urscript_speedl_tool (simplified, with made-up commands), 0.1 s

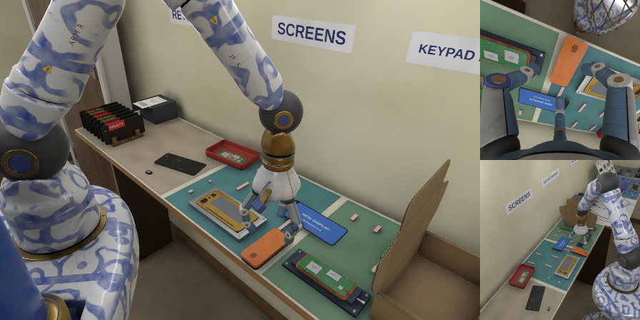R 66 461 504, 0 100 0, -57 0 82, 74, tips 0 -45 147, 39 22 147, -39 22 146. Base. Camera 1360, -1 51 86, 100 1 0

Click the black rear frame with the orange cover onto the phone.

speedl(in_tool([0.027, 0.082, 0.083, 0.06, -0.01, -0.53]), a=5)
rq_move(122)
set_thumb([0.000, 0.000, 0.000])
set_index([0.000, 0.000, 0.000])
set_middle([0.000, 0.000, 0.000])
set_base([0.000, 0.000, 0.00])
